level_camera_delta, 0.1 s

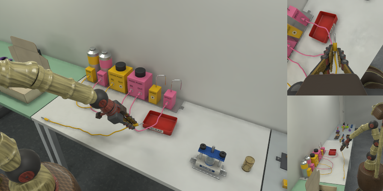R -62 833 802, 45 85 29, 10 27 -96, 12. Base. Camera 954, 0 63 78, 100 0 0

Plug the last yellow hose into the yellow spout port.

R508497529497484492488 B500500500
